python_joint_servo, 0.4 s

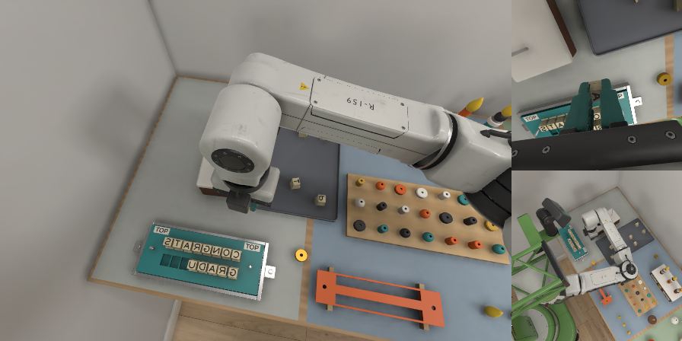R joints 20 66 -89 109 -113 99 93, 645 249 909, 0 0 -100, -9 -100 0, 15. Torso joints 450. Base. Head 11 64. Camera 503 207 1350, 43 8 -90, 19 -98 0
arm.servo_j([0.343, 1.148, -1.557, 1.906, -1.967, 1.721, 1.624])
arm.gripper.move(0.015)
torso.move(0.450)
base.move(0.000, 0.000, 0.000)
head.move(0.190, 1.122)

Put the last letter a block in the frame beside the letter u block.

arm.servo_j([0.219, 1.205, -1.601, 1.928, -1.926, 1.667, 1.248])
arm.gripper.move(0.008)
head.move(0.193, 1.120)
